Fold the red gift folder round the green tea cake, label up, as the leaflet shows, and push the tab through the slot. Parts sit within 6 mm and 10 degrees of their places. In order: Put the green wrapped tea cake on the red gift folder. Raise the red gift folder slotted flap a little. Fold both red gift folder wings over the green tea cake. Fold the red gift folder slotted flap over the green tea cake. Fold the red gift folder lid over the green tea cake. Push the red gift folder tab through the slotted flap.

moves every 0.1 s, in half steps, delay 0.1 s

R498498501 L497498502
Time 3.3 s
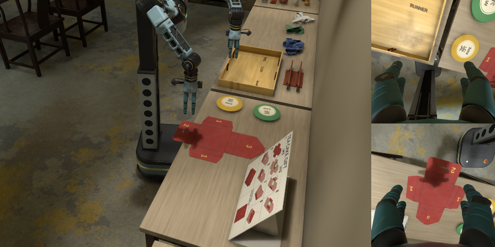C539 R512731576500600500507500600112t519434631i519566631m481566631r481434631e466623607 L576721697500600500493500400112t519566631i519434631m481434631r481566631e567659772

B500497499
B499491495
R498500501 B498481490
R496502498 L498500497 B497472485
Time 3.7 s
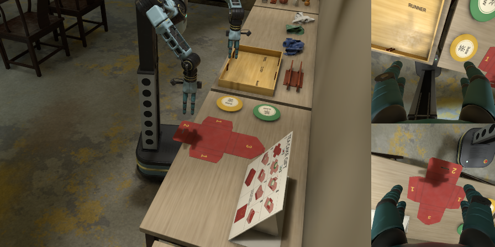C539 R511730574500600500508500600112t519434631i519566631m481566631r481434631e465623606 L576721694499600500492500400112t519566631i519434631m481434631r481566631e567659770

B495463481
B494456478
B494451475
B493447473
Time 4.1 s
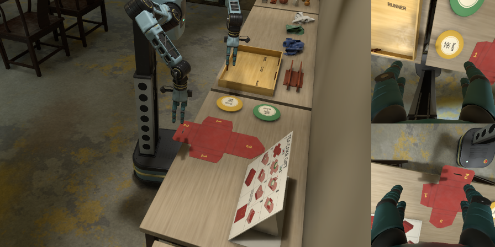C539 R498731556500600500514500599112t519434631i519566631m481566631r481434631e456623592 L570721671499600500487500401112t519566631i519434631m481434631r481566631e566659751

B493445472
B493445472
B493446472
B493449473
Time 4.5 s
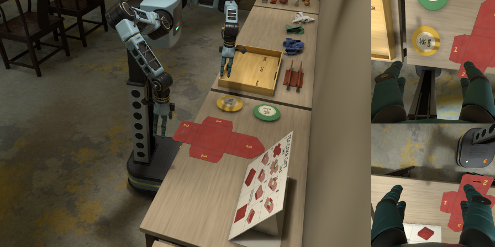C539 R479731531500600500522500598112t519434631i519566631m481566631r481434631e440623572 L561721641499600500478500402112t519566631i519434631m481434631r481566631e563659721

B494454476
B495460480
B496467483
B497476487
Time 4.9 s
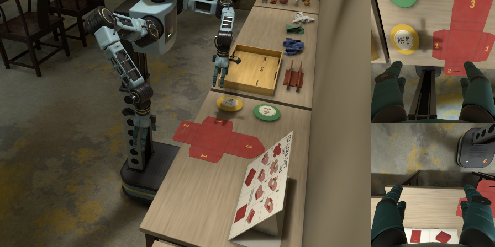C539 R462731513500600500528500596112t519434631i519566631m481566631r481434631e425623555 L551721616500600500472500404112t519566631i519434631m481434631r481566631e559659696

B499486493
B500495496
B501498492
B503497481
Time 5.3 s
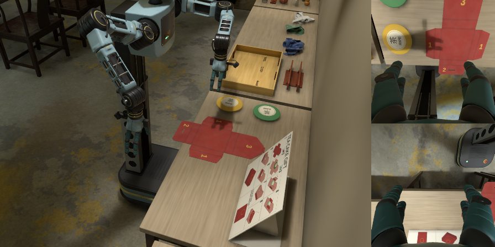C539 R457731508500600500530500595112t519434631i519566631m481566631r481434631e420622550 L548721610500600500470500405112t519566631i519434631m481434631r481566631e557659687

B506494468
B508492456
B510490446
B511488437
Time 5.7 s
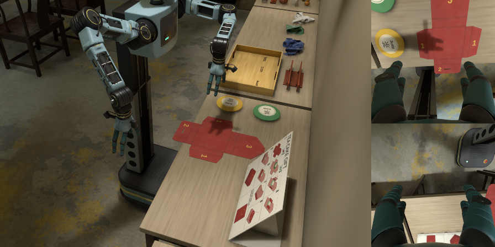C539 R443731506500600500540500591112t519434631i519566631m481566631r481434631e412623550 L544721597499600500460500408112t519566631i519434631m481434631r481566631e560660674

B512487430
B513486425
B513485422
B513485421
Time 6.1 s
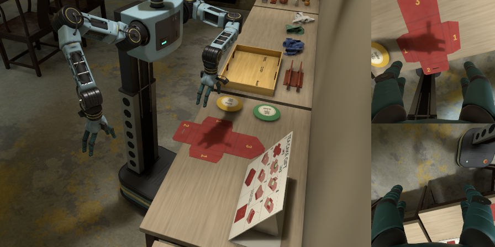C539 R414731505500600500559500581112t519434631i519566631m481566631r481434631e394623555 L532721574500600500442500419112t519566631i519434631m481434631r481566631e564659647

B513485422
B513486425
B512487431
B511488438
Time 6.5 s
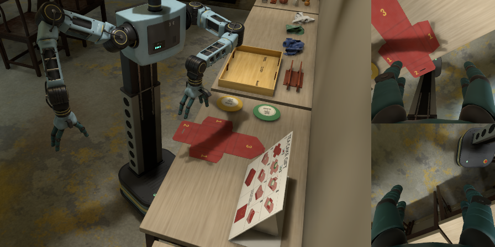C539 R384731511500600500575500566112t519434631i519566631m481566631r481434631e375623565 L514721551500600501425500434112t519566631i519434631m481434631r481566631e561659615

B509490447
B507492458
B505494469
B504497481
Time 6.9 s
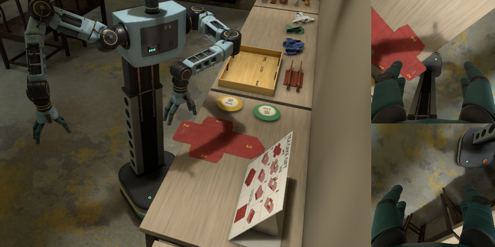C539 R365731518500600500584500554112t519434631i519566631m481566631r481434631e363623574 L500721539500600501416500446112t519566631i519434631m481434631r481566631e555659594

hold
hold
hold
hold
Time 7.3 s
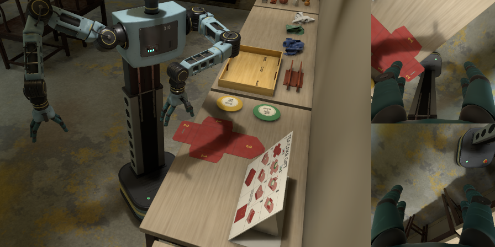C539 R363731520500600500585500552112t519434631i519566631m481566631r481434631e361623576 L498721538500600500415500448112t519566631i519434631m481434631r481566631e554659589

hold
hold
hold
hold
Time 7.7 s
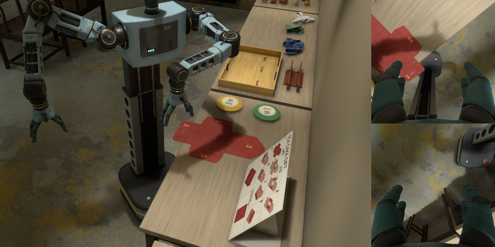C539 R362731520500600500585500552112t519434631i519566631m481566631r481434631e361623576 L498721537500600500415500448112t519566631i519434631m481434631r481566631e554660589

hold
R500504504e499508498 L500506504e496506498
R499520503e499524498 L499520503e496520498
R499538503e499542498 L499538503e496540498
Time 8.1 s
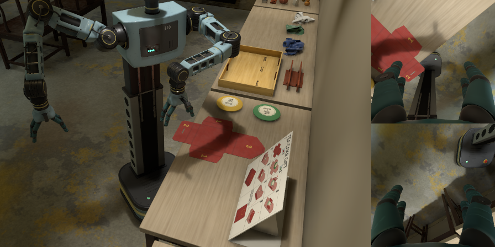C539 R363731520500600500585500552112t519434631i519566631m481566631r481434631e361623576 L498722538500600500415500448112t519566631i519434631m481434631r481566631e554660589

R501556502e500556496 L501554502e497554499
R501564502e498564494 L501564502e497562499
R502566503e498564494 L502566503e497564499
R502558503e499560498 L500558504e497560499
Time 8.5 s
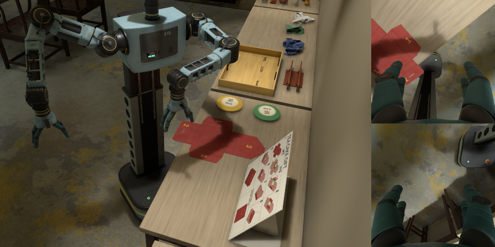C539 R362740520500600500585500552112t519434631i519566631m481566631r481434631e361630575 L498730537500600500415500448112t519566631i519434631m481434631r481566631e554667589

R502542503e499550503 L500542504e499550498
Re500532504
R499508503
hold
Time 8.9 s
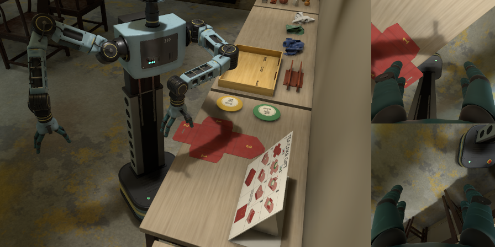C539 R363747520500600500585500552112t519434631i519566631m481566631r481434631e361638575 L498737538500600500415500448112t519566631i519434631m481434631r481566631e554675589

hold
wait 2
Lt500503499i500497499m500497499r500503499
Lt500512494i500488494m500488494r500512494
Lt500522487i500478487m500478487r500522487
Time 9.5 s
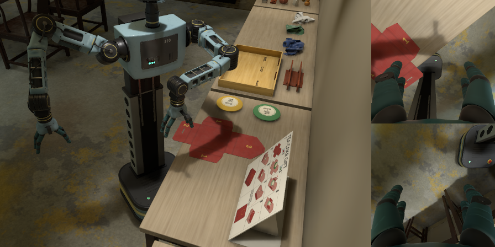C539 R362747520500600500585500552112t519434631i519566631m481566631r481434631e361639576 L498737538500600500415500448112t519567631i519433631m481433631r481567631e554676589

Lt500524484i500475484m500475484r500525484
Lt500518487i500481486m500481486r500519486
Li500489491m500489491r500511491
hold
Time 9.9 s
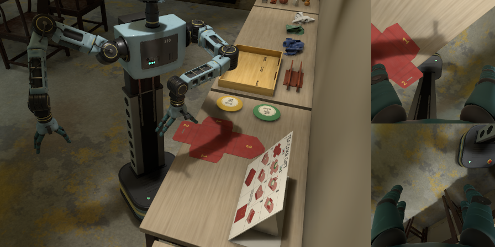C539 R362747520500600500585500552112t519434631i519566631m481566631r481434631e361639576 L498737538500600500415500448112t519591616i519410617m481410617r481590617e554676589

hold
L526504522500504500500
L555508541500510500500
R502498503 L591514565500516500500
L617516582500520500500
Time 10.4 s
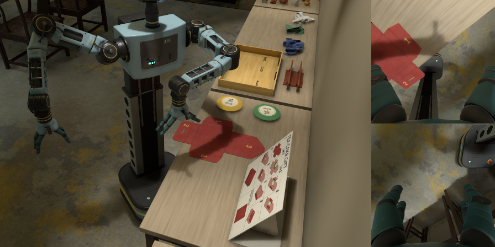C539 R362747520500600500585500552112t519434631i519566631m481566631r481434631e361639576 L501738540500600500414500449112t519595613i519406613m481406613r481594613e557676591

L631518594500522500500
L637520600502522499500
L638522601502524499500
L637524602502524499500
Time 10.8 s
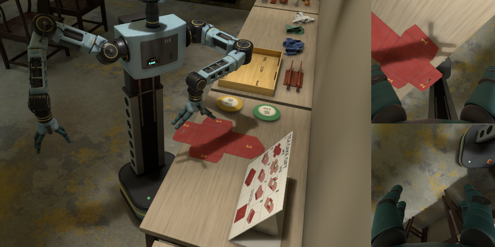C539 R363747520500600500585500552112t519434631i519566631m481566631r481434631e361639576 L517740551500600499409499458112t519595613i519406613m481406613r481594613e574676606

L640524603502524499500
L640524603504524500500
L640524603503524498500
L640526603503524498500
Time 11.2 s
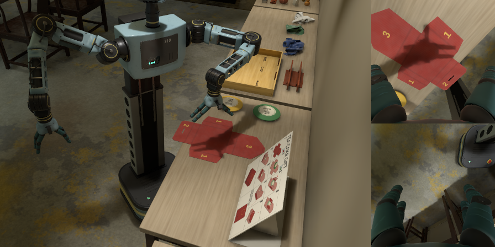C539 R362747520500600500585500552112t519434631i519566631m481566631r481434631e361639576 L541744568500600499404499471112t519595613i519406613m481406613r481594613e586676630

L638528601502524499500
L638528601502524499500
L640530603502524499500
L640532603502522499500
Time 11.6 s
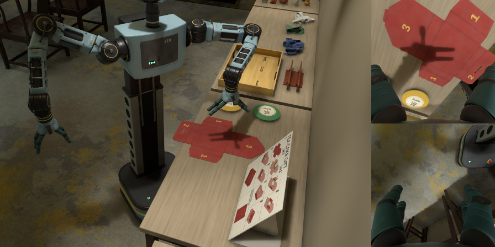C539 R363747520500600500585500552112t519434631i519566631m481566631r481434631e361639576 L563748584500600500401499485112t519595613i519406613m481406613r481594613e589676654

L638532601502522499500
L636534601502522499500
L636536601502524499500
L635540599501524497500
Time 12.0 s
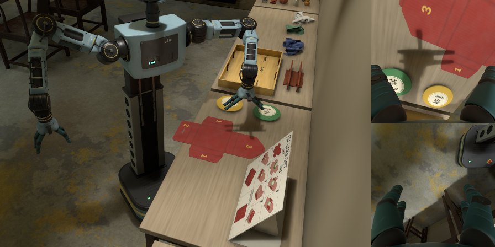C539 R363747520500600500585500552112t519434631i519566631m481566631r481434631e361639575 L585754599499600500400499497112t519595613i519406613m481406613r481594613e585675672

L635544599501524497500
L634548597501524497500
L631558594501524497500
L623566588499522498500
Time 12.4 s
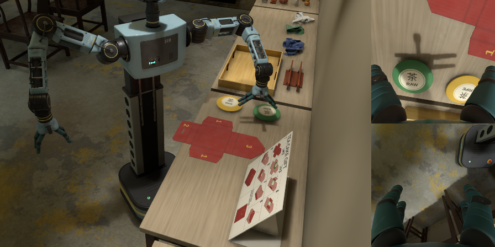C539 R363747520500600500585500552112t519434631i519566631m481566631r481434631e361639575 L606760615499600500401499510112t519595613i519406613m481406613r481594613e582675680

L596570569499520498500
L566564548501514497500
L534546528501510497500
hold
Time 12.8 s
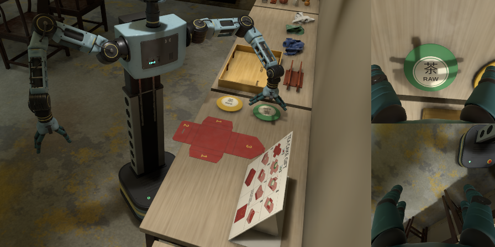C539 R363747520500600500585500552112t519434631i519566631m481566631r481434631e361639575 L622770626499600500402499521112t519595613i519406613m481406613r481594613e583676678

hold
hold
hold
L500500500
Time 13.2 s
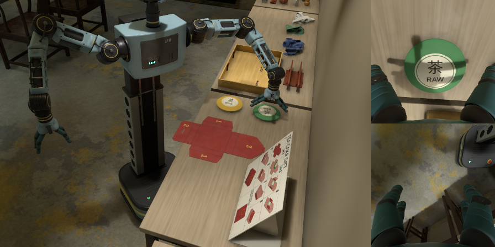C539 R363747520500600500585500552112t519434631i519566631m481566631r481434631e361639575 L625774628500600500403500524112t519595613i519406613m481406613r481594613e583677677

hold
hold
L497498514500498500500
L496500524500496500500
L496516524
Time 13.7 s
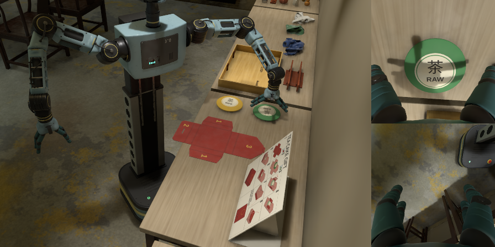C539 R363747520500600500585500552112t519434631i519566631m481566631r481434631e361639575 L625774628500600500403500524112t519595613i519406613m481406613r481594613e583677677

L496534517500494500500
L498550508
L499556503500496500500
L500550500
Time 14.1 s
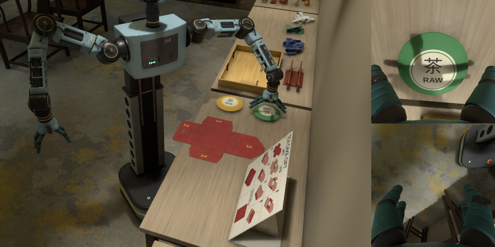C539 R363747520500600500585500552112t519434631i519566631m481566631r481434631e361639575 L624780632500600500402500521112t519595613i519406613m481406613r481594613e583678677

L499538503
L499524503
hold
hold
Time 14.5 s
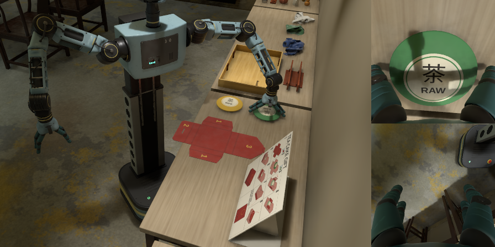C539 R363747520500600500585500552112t519434631i519566631m481566631r481434631e361639575 L625786631500600500402500520112t519595613i519406613m481406613r481594613e585680673

Lt500494504i500506504m500506504r500494504
hold
Li500505503m500505503r500495503
Lt500494503i500504502m500504502r500496502
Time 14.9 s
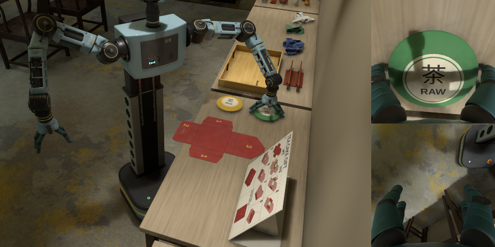C539 R363747520500600500585500552112t519434631i519566631m481566631r481434631e361639575 L625786631500600500402500520112t519589617i519410617m481410617r481590617e585681673

Lt500494503i500506503m500506503r500494503
Lt500494503i500506503m500506503r500494503
Lt500501499i500506503m500501501r500494503
Lt500495503i500506504m500506504r500494504
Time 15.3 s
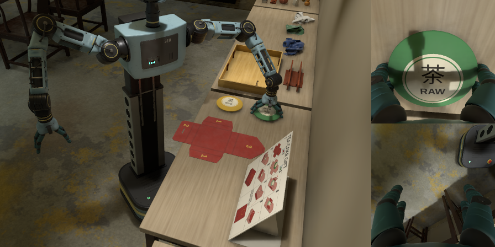C539 R363747520500600500585500552112t519434631i519566631m481566631r481434631e361639575 L625786632500600500402500520112t519583620i519417620m481415619r481583620e585681673

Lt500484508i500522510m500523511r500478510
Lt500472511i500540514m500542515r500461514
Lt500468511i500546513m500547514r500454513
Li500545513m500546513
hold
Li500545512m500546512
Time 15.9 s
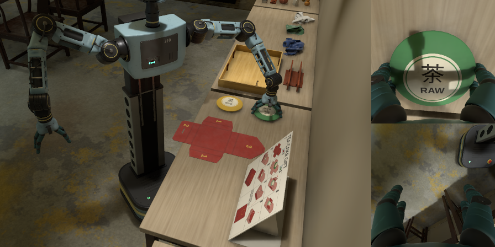C539 R362747520500600500585500552112t519434631i519566631m481566631r481434631e361639575 L624785632500600500402500520112t519578623i519420622m481419622r481579623e585681673

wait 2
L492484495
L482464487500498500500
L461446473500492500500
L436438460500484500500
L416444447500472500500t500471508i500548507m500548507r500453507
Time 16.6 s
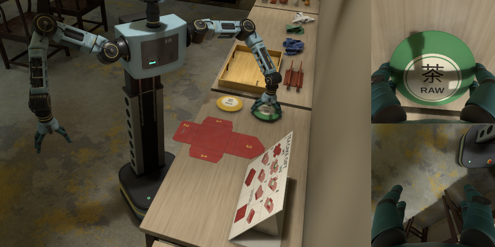C539 R363747520500600500585500552112t519434631i519566631m481566631r481434631e361639575 L622781630500600500402500519112t519571626i519428626m481427626r481571627e584679675

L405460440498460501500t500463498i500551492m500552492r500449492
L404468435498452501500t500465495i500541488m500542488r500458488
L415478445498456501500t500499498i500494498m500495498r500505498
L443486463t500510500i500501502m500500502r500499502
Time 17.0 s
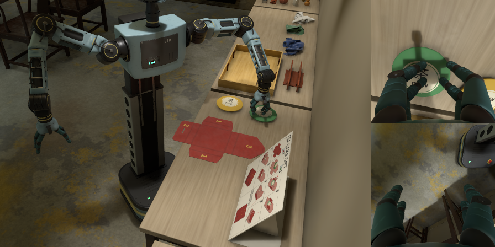C539 R363747520500600500585500552112t519434631i519566631m481566631r481434631e361639575 L609774621501600500400501500022t519526631i519488629m481487629r481513629e583677679

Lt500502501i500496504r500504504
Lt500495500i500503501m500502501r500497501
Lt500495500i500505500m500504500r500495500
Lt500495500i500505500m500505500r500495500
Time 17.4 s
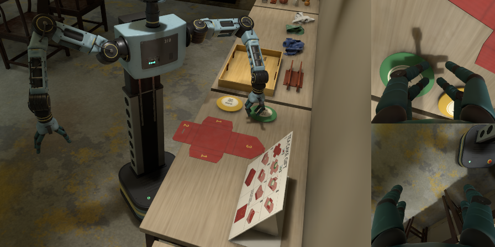C539 R363747520500600500585500552112t519434631i519566631m481566631r481434631e361639575 L602772616500600500401500488026t519528631i519486631m481485631r481514631e583677678

Lt500495500i500502500m500502500r500498500
Lt500507500i500481500m500480500r500519500
Lt500521500i500470501m500468500r500531501
Lt500531501i500456500m500462501r500544500
